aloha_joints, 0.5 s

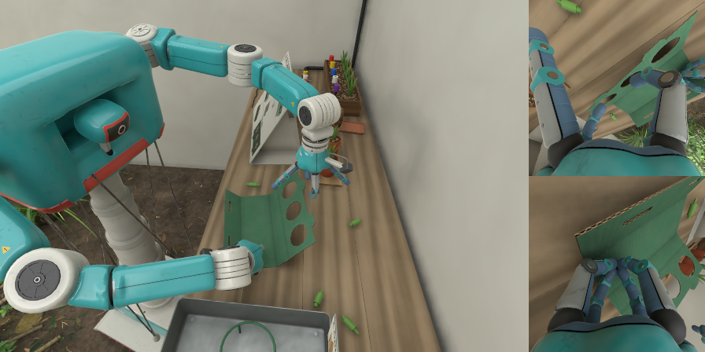R joints 57 20 -53 55 95 -69 -28, 516 -23 17, -14 63 -76, 57 68 45, 5, tips 0 -9 123, 9 0 123, 0 10 124, -9 0 123. L joints 84 25 -72 46 -92 87 -26, 604 149 143, 1 -1 -100, 46 -89 1, 49, tips 0 31 114, 95 0 110, 0 -32 114, -91 0 113. Torso joints 505. Camera 728 -400 656, -32 69 -65, 91 41 -1
[1.470, 0.438, -1.255, 0.797, -1.614, 1.518, -0.460, 0.39, 0.000, 0.031, 0.114, 0.095, 0.000, 0.110, 0.000, -0.032, 0.114, -0.091, 0.000, 0.113, 0.995, 0.343, -0.920, 0.957, 1.654, -1.196, -0.495, 0.04, 0.000, -0.009, 0.123, 0.009, 0.000, 0.123, 0.000, 0.010, 0.124, -0.009, 0.000, 0.123, 0.505]

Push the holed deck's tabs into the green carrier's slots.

[1.472, 0.431, -1.255, 0.783, -1.613, 1.518, -0.468, 1.00, 0.000, 0.073, 0.124, 0.073, 0.000, 0.123, 0.000, -0.072, 0.123, -0.073, 0.000, 0.123, 0.989, 0.333, -0.926, 0.935, 1.649, -1.193, -0.506, 0.12, 0.000, -0.020, 0.127, 0.010, 0.000, 0.124, 0.000, 0.010, 0.123, -0.021, 0.000, 0.128, 0.505]
